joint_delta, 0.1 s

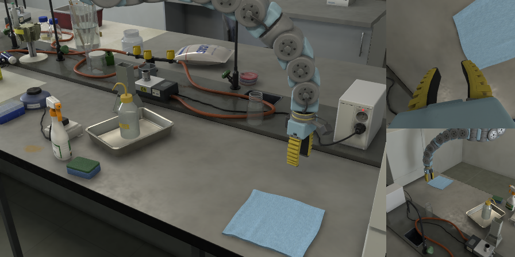R joints -34 31 20 -11 -3 -16 27, 718 77 1018, 0 0 -100, -50 -86 0, 50. Torso joints 522. Base. Camera 613 -1057 1727, -16 86 -48, 99 16 -3

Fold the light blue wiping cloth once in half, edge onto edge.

R544491485493523517411499 B500500500
